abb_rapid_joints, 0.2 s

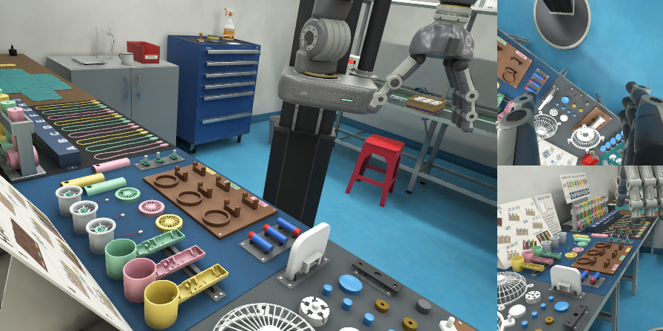R joints -42 5 -13 120 -16 65 -79, 422 207 335, 0 0 -100, 0 100 0, 152, tips 0 -92 176, 30 90 178, 0 90 178, -30 90 178. Torso joints 859. Base. Camera 1206 -52 502, -90 -10 -42, -16 98 12
MoveAbsJ [-41.7,5.3,-12.5,119.8,-16.2,64.6,-79.1], vmax, fine, tool0;
g_MoveTo 152.3;
Set_thumb [0.0,-92.4,176.0];
Set_index [30.3,90.2,178.2];
Set_middle [0.0,90.2,178.2];
Set_ring [-30.3,90.2,178.2];
Set_torso [859.1];
Set_base [0.0,0.0,0.0];

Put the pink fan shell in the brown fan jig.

MoveAbsJ [-41.7,5.1,-12.5,120.0,-16.2,64.4,-78.9], vmax, fine, tool0;
